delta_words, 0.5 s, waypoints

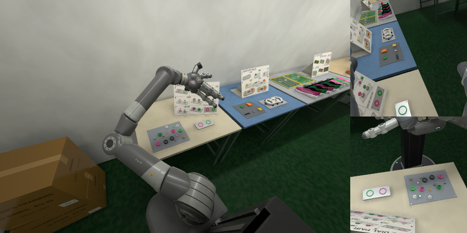R 216 337 599, 94 30 18, 12 21 -97, 152, tips 0 -90 176, 30 125 157, 0 87 179, -30 125 157. Camera 776, 0 70 72, 100 0 0

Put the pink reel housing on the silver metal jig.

R left 34 down 25 away 1 tipnear 9 ccw 16 tipleft 6 close 36t500518500i500500500m500477500r500500500
